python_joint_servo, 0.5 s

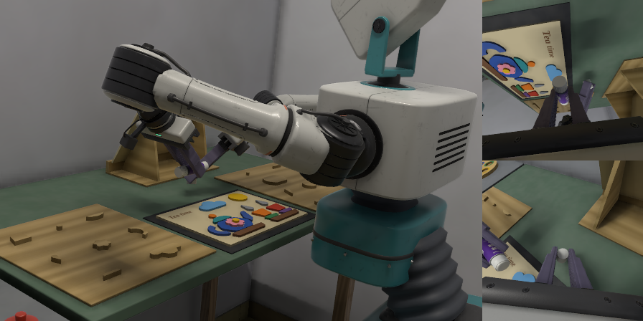R joints 84 39 -87 106 -110 50 45, 552 -20 50, 44 52 -73, 53 -81 -26, 24. L joints 115 45 -119 100 -37 48 121, 473 62 102, 0 -68 -73, 100 0 0, 23. Torso joints 220. Camera -374 1050 469, 57 -78 -25, -79 -60 9
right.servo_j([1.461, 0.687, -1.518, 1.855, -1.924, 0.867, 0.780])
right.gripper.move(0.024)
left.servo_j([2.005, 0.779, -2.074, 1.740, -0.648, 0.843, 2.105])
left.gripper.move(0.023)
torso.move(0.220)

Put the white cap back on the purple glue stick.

right.servo_j([1.449, 0.740, -1.388, 1.808, -1.543, 0.981, 1.428])
right.gripper.move(0.000)
left.servo_j([2.009, 0.780, -2.072, 1.740, -0.646, 0.848, 2.108])
left.gripper.move(0.000)
torso.move(0.218)
